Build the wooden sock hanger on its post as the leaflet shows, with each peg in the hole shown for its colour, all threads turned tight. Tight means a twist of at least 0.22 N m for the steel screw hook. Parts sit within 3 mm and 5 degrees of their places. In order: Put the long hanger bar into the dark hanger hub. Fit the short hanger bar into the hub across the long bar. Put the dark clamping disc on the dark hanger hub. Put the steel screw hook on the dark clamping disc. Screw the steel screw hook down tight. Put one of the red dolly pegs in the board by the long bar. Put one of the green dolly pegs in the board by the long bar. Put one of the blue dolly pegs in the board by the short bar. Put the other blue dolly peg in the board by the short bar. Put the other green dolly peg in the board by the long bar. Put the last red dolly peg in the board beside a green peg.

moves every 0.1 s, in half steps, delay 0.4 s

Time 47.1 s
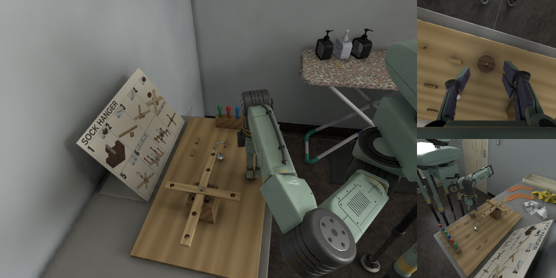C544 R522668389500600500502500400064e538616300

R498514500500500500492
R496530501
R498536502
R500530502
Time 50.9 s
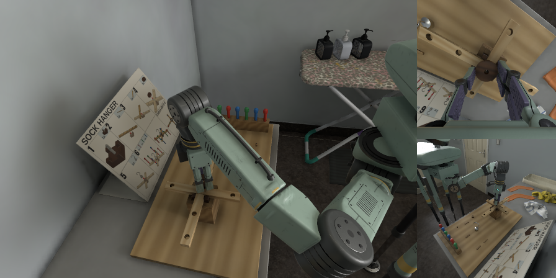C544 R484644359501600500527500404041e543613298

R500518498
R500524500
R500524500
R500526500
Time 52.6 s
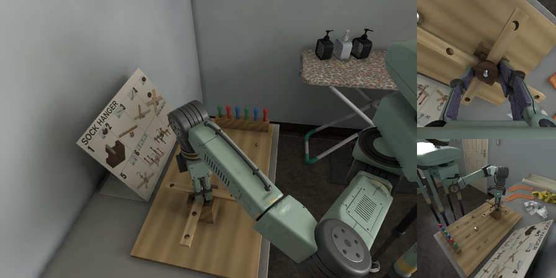C544 R483652358500600500527500404056e543617296

R500482500
R501462504500498500494e499474512
R505448524498494500500e495462523
R512452546498490500500e488462532
R518472574500484500500e481468539
R523494589500480500500e478474542
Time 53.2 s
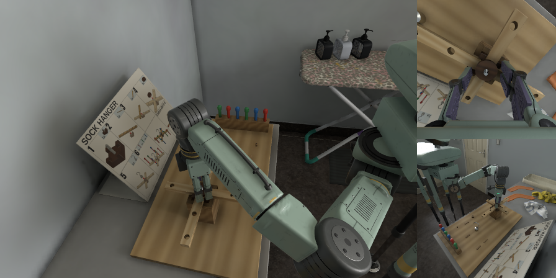C544 R483649358500600500528501404055e543617296

R527506598500480500500e473478547
R526508600500478500500e472478551
R526506600502478500500e469482554
R527508598502478500500e458504558
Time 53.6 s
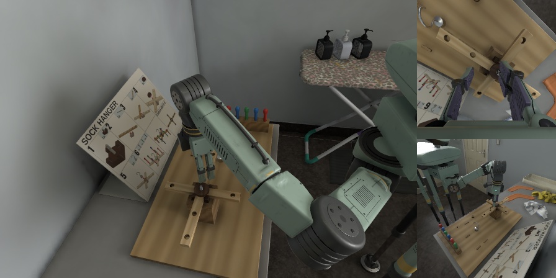C544 R486641372500600500538500407049e539608304

R525510596502480500500e458508558
R524514594502480500500e463502561
R519528576500484500500e464518549
R515546559500488500500e465536537
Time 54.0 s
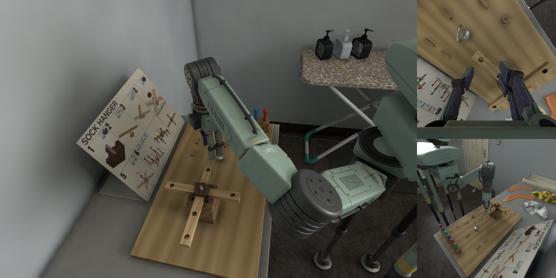C544 R491643391500600499550500414049e534605313

R507550530502492498500
R502540511
R502520502
R500508500
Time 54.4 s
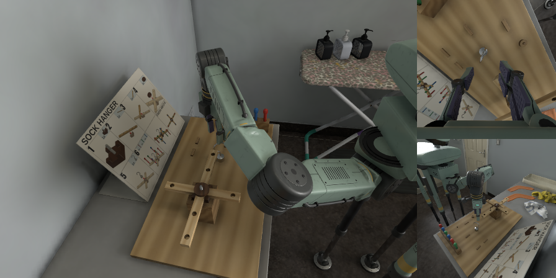C544 R496649410500600499562499422049e524609327

hold
hold
R500516500500502500490
R502536500
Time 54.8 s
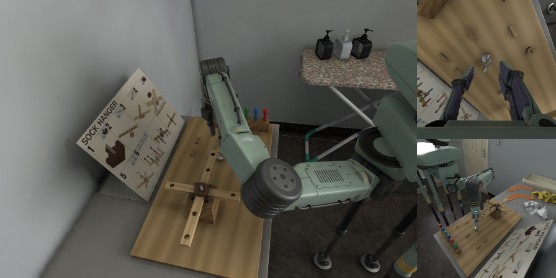C544 R496654411500600500563500423049e523612327

R502556500
R500566500
R500572500e494524492
R500568500e494524492
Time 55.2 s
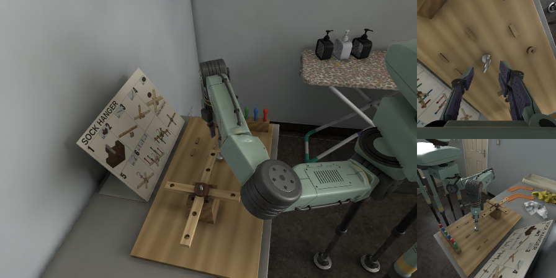C544 R496658411500600500563500422045e522614326

R500554500
R500540500
R500520498
hold
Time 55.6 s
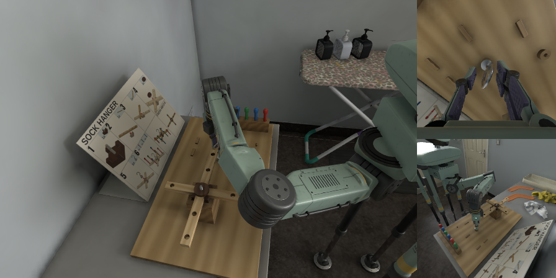C544 R496671411500600500563500422039e521618325

hold
R500498502500500500460
hold
R500500500
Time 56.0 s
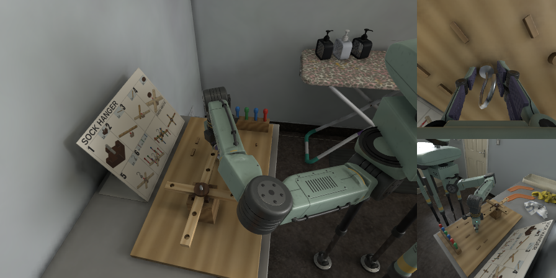C544 R496678411500600500563500422039e519622324

hold
hold
hold
hold
hold
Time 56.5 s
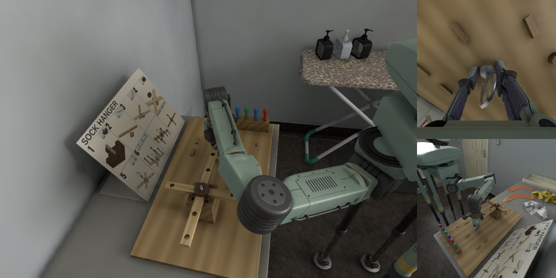C544 R496678411500600500563500422027e519622324

hold
hold
R500480500
R500458500
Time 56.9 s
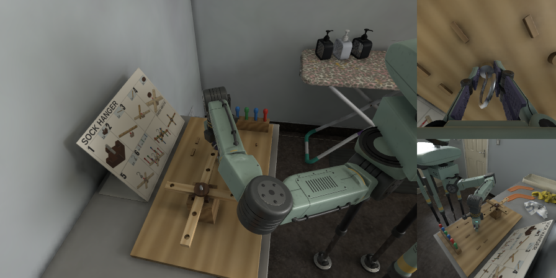C544 R496678411500600500563500422026e519622324

R500430500
R500412500e512456511
R499400496e516450510
R496400489e517456506
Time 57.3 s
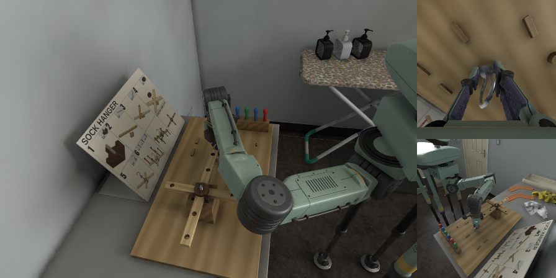C544 R496675411500600500563500422026e520621324

R492412465e521466490
R485428441e528474469
R478452417
R474476406
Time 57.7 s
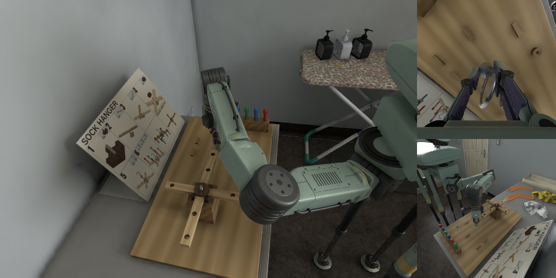C544 R496656411500600500563500422026e523612326

R472490399
R472494399
R474494398e535510444
R474494398e536508449
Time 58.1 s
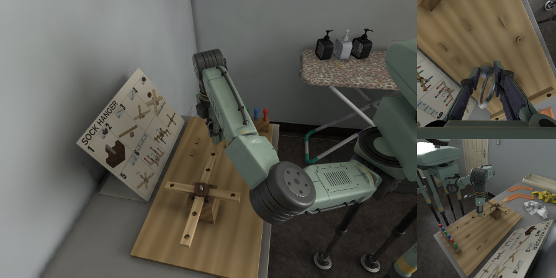C544 R493643397500600501563500422026e529610317

R475494404e533510456
R477496413e527512463
R482502434e523508472
R489506460e521496482
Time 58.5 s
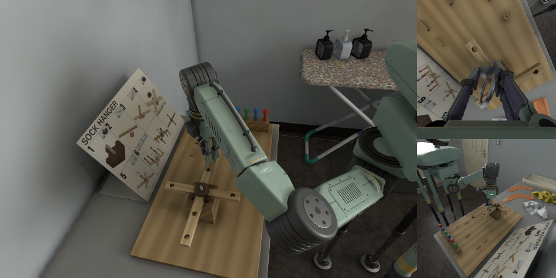C544 R488642379500600501563500422026e534612307

R494506482e514490493
hold
R500500500
hold
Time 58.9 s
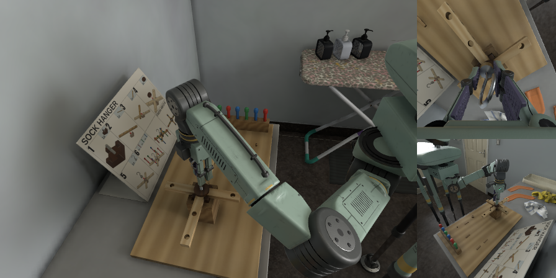C544 R483641360500600501563500422026e541614298

hold
R502504500
R502510500
R500514500
R500514500
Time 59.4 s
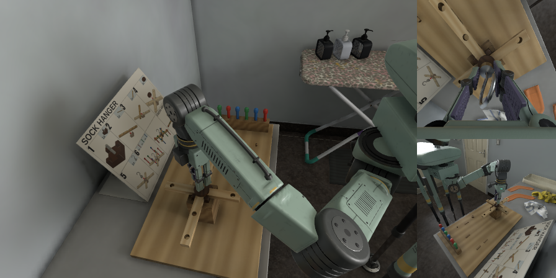C544 R483642358500600500563500422026e542613298

R500512500
R500510500
R500506502
hold
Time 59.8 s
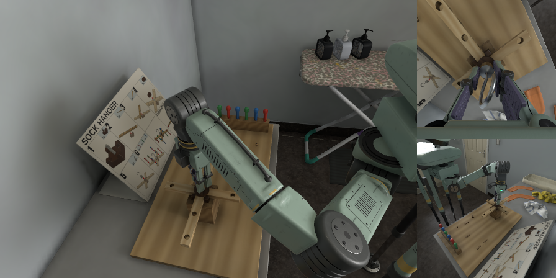C544 R483644358500600500563500422026e542614298

R500502500
hold
R500502500500508500500
R500502500500546500500e502498498
R500502500500586500500e502498498
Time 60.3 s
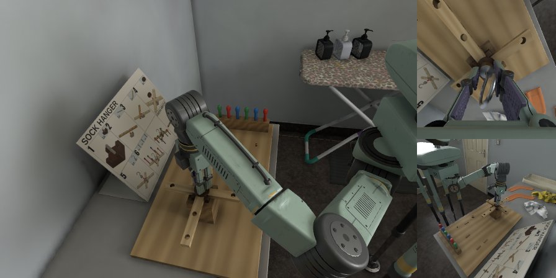C544 R483646358500600500563500422026e542615297

R500502500500610500500e504494499
R500502500500614500500e500500500
R500502500500612500500e498506500
R500502500500614500500e500502498
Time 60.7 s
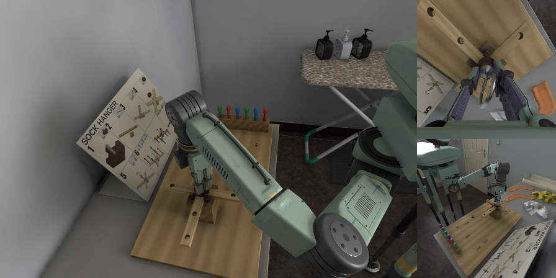C544 R483646358500600500545500411026e542615297

R500502500500614500500e500502498
R500502498500612500500e502498498
R500502498500614500500e500504498
R500502498500612500500e504496499
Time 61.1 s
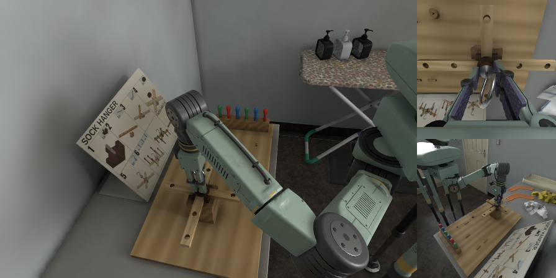C544 R483646359500600500465500406026e542615297

R498502498500612500500e498504500
R498502498500614500500e502496500
R498502500500612500500e498504500
R498502500500614502500e502496500
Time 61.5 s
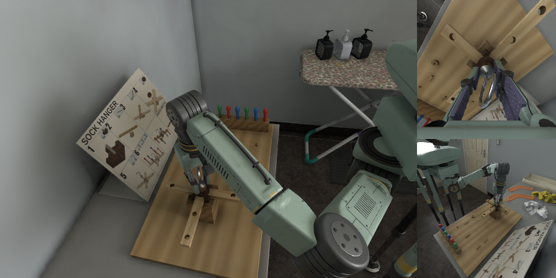C544 R483646359500600500408500461026e542615297

R498502500500614500500e500500500
R500502500500614500500e504494499
R500500500500614500500e498504500
R500500500500614500500e500502500
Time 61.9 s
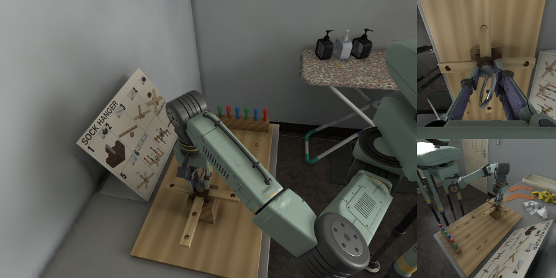C544 R483646358500600500413500550026e542615297

R498500500500612500500e498504500
R498500500500614500500e492514500
R500500500500614500500e494510501
R500500502500604500500e500500500
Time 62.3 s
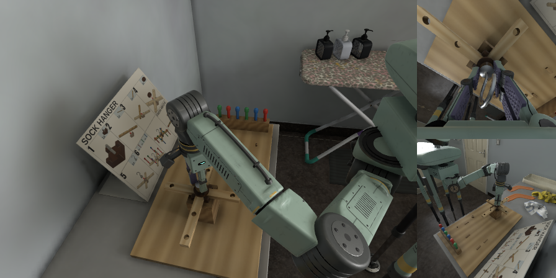C544 R483646358500600500477500597026e542615297

R500500502500568500500
R500500502500528500500
hold
R500500500
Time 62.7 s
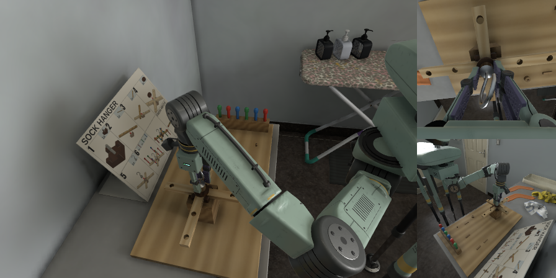C544 R483646358500600500554500584026e541617297

R500502500500500500516
hold
hold
hold
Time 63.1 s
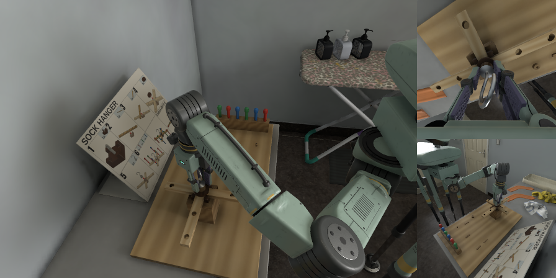C544 R483646358500600500564500577026e541617297

R500500500500492500519
R500500500500452500500e510482500
R500500500500410500500e518466500
R500500500500390500500
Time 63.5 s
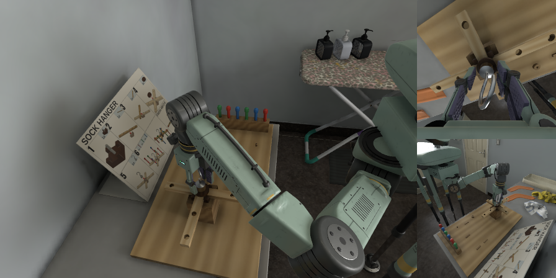C544 R483646358500600500564500577042e541617297

R500500498500388500500e522462503
R500502498500386500500
R500500500500384502500e514480501
R500500500500384502500
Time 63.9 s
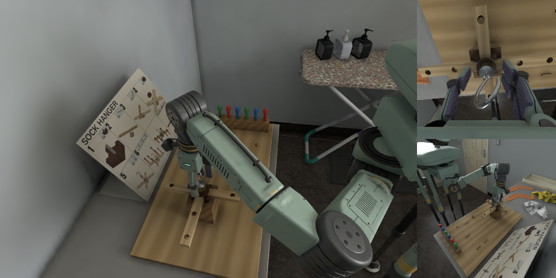C544 R483646358500600500516500599060e543612297

R500500500500386500500e502498498
R502500500502386500500e500502498
R500502502502384500500e497508497
R500502500500386500500
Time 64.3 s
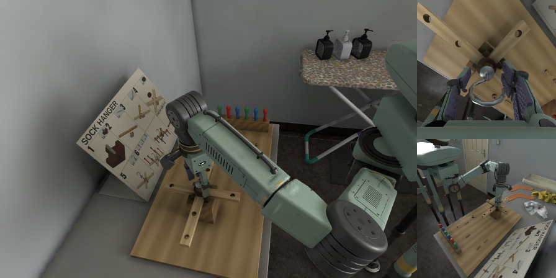C544 R483646358500600500446500584060e546607298

R500502502500384500500e500498502
R500500500500384500500e496508499
R500502500500386500500
R500502500500384500500e500500500
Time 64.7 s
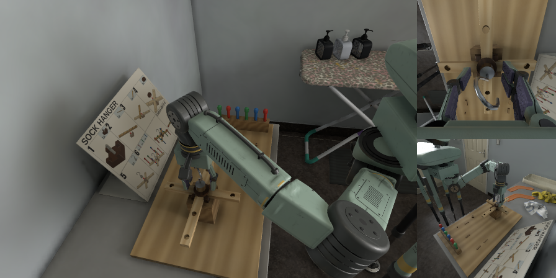C544 R483646358500600500401500517060e547607298

R500500500500386500500e498500502
R498502502500386500500e494510499
R498502500500386500500
R500502500500384500500e500502498
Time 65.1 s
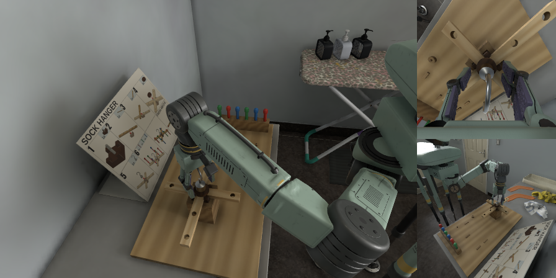C544 R483647358500600500422500437060e547607298

R500500500500384500500
R500502500502388500500e500502498
R500500500500382500500e500502498
R500500500500384500500e497508497
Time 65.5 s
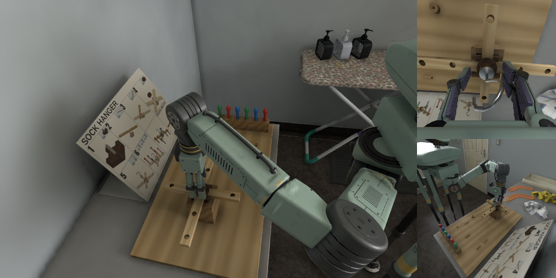C544 R483647358500600499505499400060e546607298

R498502500500386500500
R500502500500386500500e502500500
R500500498500386500490
R500500500500386500500e502498500
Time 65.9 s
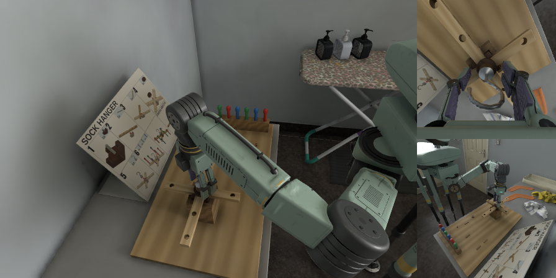C544 R483647359500600500577500436060e546607298

R500500498500390500500
R500502500500430500500
hold
hold
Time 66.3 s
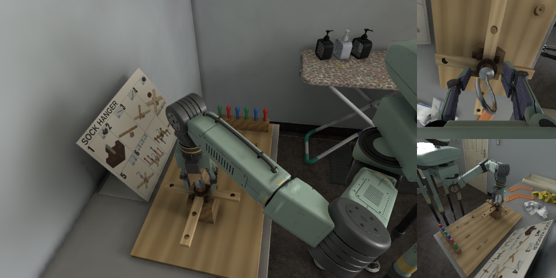C544 R483647358500600500599500514054e547606298

R500500500500500500460
R500500500500500500460
R500500500500500500460
R500500500500500500460
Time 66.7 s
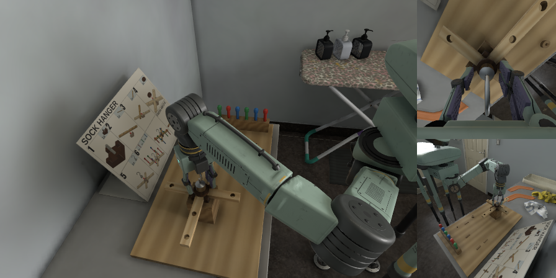C544 R483648358500600500590500544050e548604298

R500500500500500500462
hold
hold
hold
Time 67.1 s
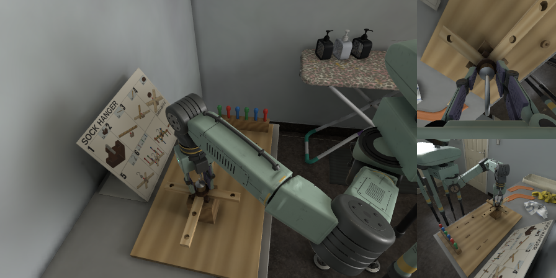C544 R483648358500600500590500544029e548604298

hold
hold
R500500500500508500500
R500500500500546500500
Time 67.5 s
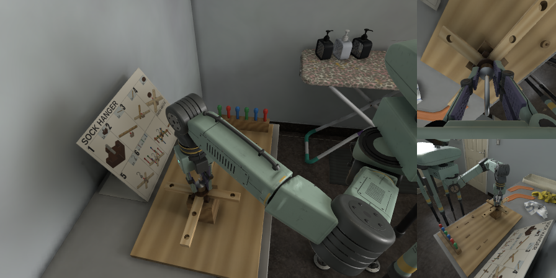C544 R483648358500600500590500544026e548604298

R500500502500590500500
R500500502500612500500
R500500502500616500500e479540495
R500500502500616500500
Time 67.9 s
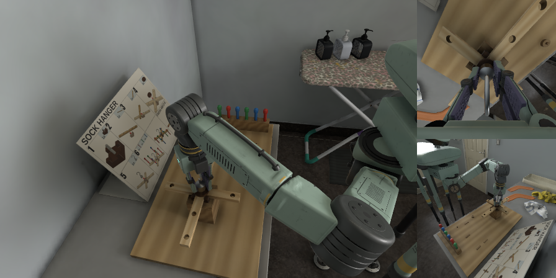C544 R483648358500600500595500532026e547606298

R500500502500616500500e486528497
R500500500500616500500e496508499
R500500500500614500500e500500500
R500500500500616500500e502496500
